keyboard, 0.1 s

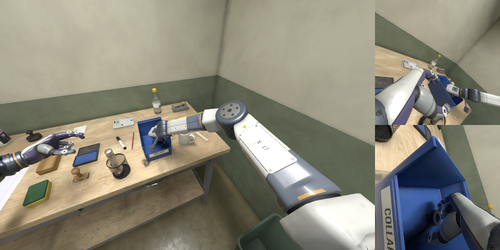R -177 546 567, 15 91 40, -89 -5 45, 52, tips 15 1 125, 15 93 125, 6 43 74, -10 40 66, -22 39 60. L -441 356 351, 95 21 23, 22 7 -97, 65, tips 15 -7 124, 23 -87 126, 6 -87 125, -10 -40 66, -22 -39 60. Camera 580, 0 60 80, 100 0 0

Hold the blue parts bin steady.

R> a1 f3
